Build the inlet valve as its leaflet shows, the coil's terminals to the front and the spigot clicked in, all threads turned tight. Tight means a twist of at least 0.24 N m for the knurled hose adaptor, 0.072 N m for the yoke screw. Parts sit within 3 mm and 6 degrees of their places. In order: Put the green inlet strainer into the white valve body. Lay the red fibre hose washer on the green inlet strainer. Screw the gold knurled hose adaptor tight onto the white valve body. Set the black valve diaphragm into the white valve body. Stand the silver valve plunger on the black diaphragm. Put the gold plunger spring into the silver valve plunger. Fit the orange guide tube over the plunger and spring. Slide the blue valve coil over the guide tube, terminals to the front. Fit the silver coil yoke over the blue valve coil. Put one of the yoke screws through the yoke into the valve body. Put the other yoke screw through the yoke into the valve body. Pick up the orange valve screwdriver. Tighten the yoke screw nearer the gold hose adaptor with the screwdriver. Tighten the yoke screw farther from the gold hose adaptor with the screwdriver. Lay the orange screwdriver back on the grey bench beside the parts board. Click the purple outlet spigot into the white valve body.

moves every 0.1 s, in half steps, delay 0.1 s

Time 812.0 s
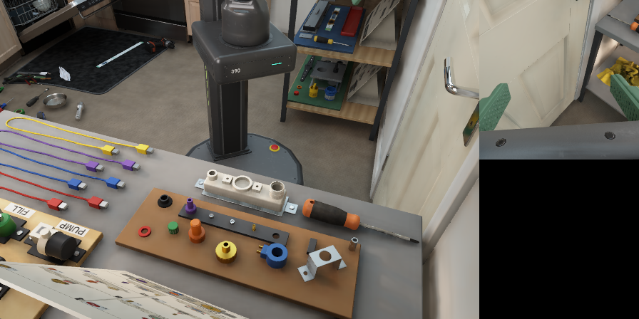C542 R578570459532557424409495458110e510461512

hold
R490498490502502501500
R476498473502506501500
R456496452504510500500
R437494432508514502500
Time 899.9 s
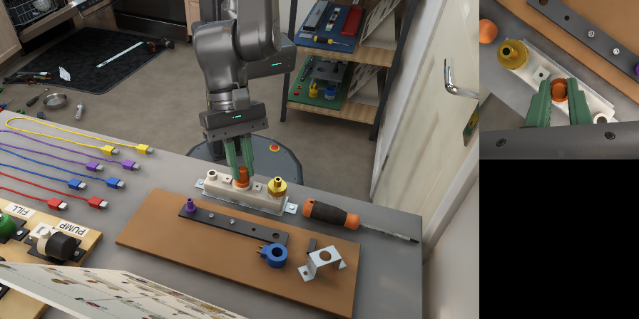C542 R501618365516590459407500464016e505488441

hold
R499498502500500500510
hold
hold
hold
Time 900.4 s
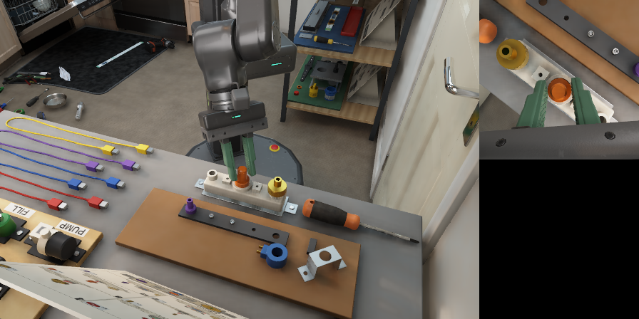C542 R500618365516590459407500464026e505488441

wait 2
R503488499502490501520
R505480496503480502500
R507484492505472503500
R508494493509468505500
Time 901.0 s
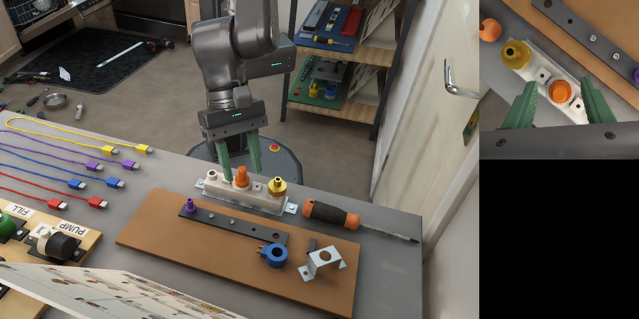C542 R501615364519591463411500455046e504488441

R507498492509464505500
R507498492508464507500
R507500492506464506500
R507500492506464506500
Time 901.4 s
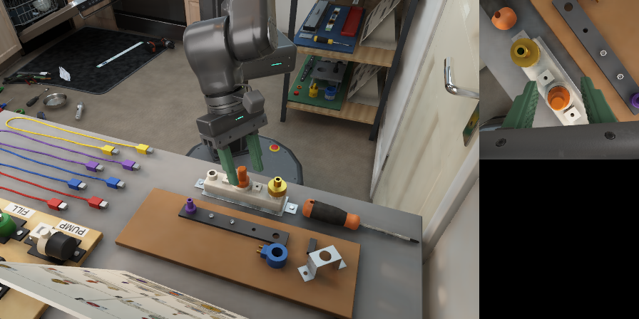C542 R503615362523594474426500433046e504491438

R505498491506464506500
R505498491507464508500
R505500491504464509500
R505500491504466509500
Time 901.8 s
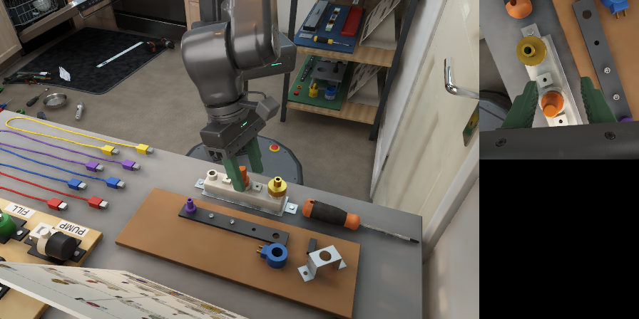C542 R504615360524596485447500415046e505495434

R504500493505466507500
R505498491504464509500
R505498491502464508500
R505500491501464510500
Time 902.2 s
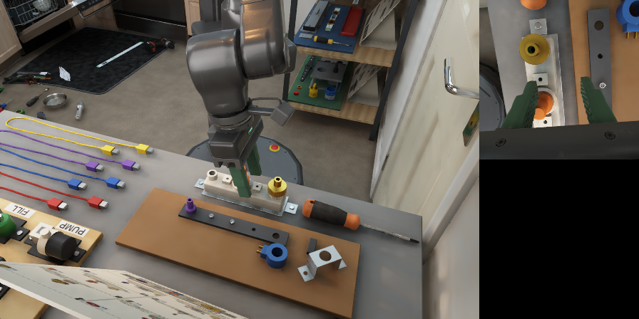C542 R504616358520598494472500404046e506499431

R503498490501464510500
R503498490501464510500
R504498489500466509500
R504498489500466509500
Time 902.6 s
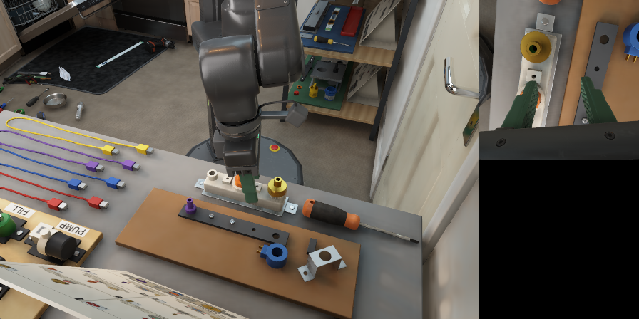C542 R505616355514599500498500400046e509502429

R503500490499464511500
R501500489499464511500
R502498488497464510500
R502498488495464509500
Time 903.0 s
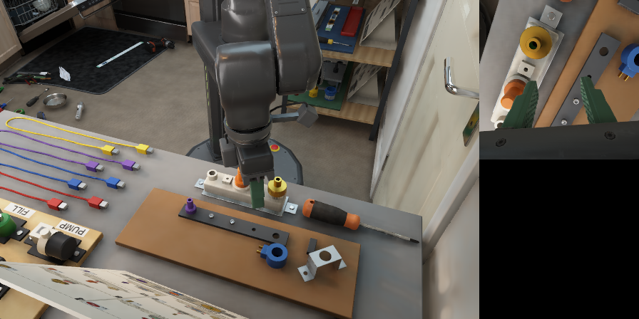C542 R505616352506600502525500403046e512504427

R504498489495464509500
R504498489498468508500
R502498492497480505500
hold
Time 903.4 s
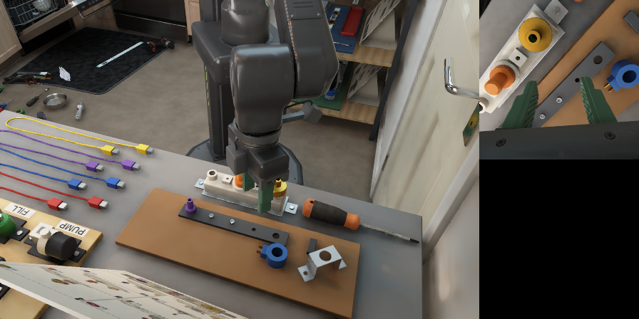C542 R506616349500600501548500412046e514506426

R501498503500500500500
hold
hold
R502498497498484503500
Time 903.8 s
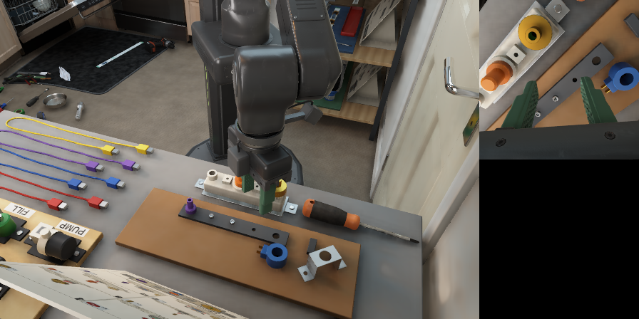C542 R506616349500600500549500413046e514506426

R503498490494470506500
R503498486493464508500
R503498486493464508500
R503498486493464508500
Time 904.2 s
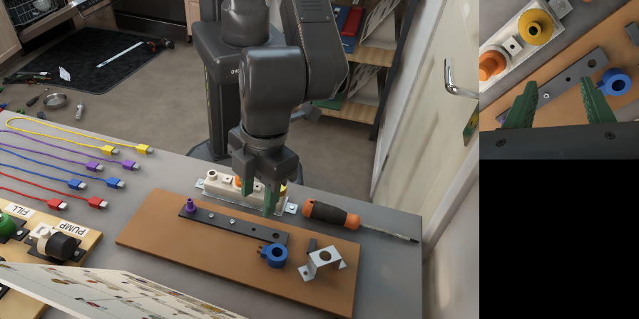C542 R507616347496600496567500426046e515506426

R503498486492464507500
R503498486492464507500
R505496487493466505500
R506498485491466504500
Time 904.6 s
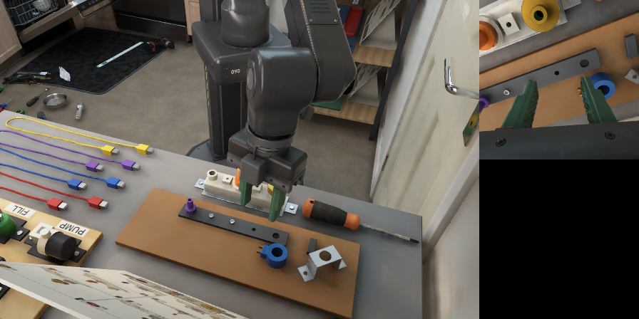C542 R507616343493599489584501446046e517506426

R506498485491464504500
R506498485491464504500
R506496485489464503500
R506498485490464501500
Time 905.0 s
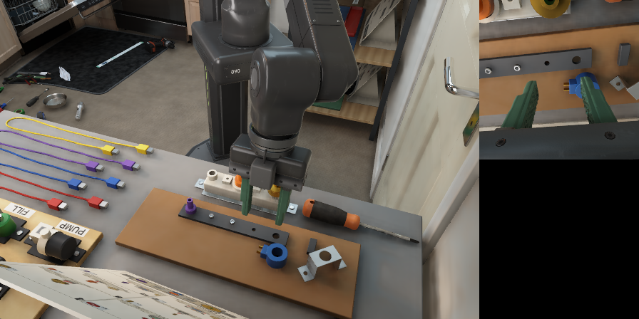C542 R509616339494598481596500471046e517505427

R506498485490466501500
R506498485490466501500
R508496486490464501500
R508496486489464499500
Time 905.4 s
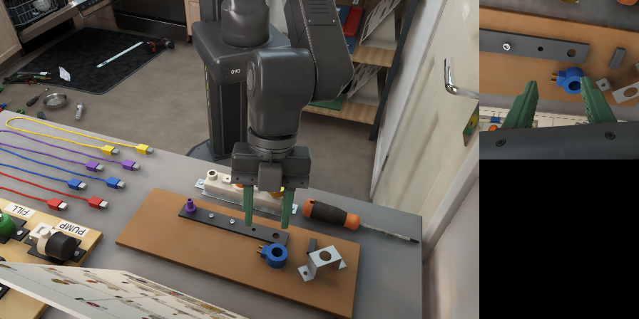C542 R510616336499596473600500497046e516505427

R510498487489464499500
R508498486489464499500
R508498486490464497500
R508496486490466497500
